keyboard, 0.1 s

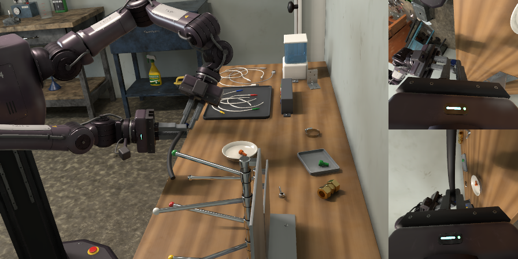R -87 477 957, 99 12 3, -12 98 13, 11. L -72 468 982, -48 74 -48, 87 37 -31, 12. Camera 612, -5 44 89, 99 11 0

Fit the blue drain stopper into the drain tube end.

R> a1 f1 s3 e1 x11 L> d2 w4 i1 x12
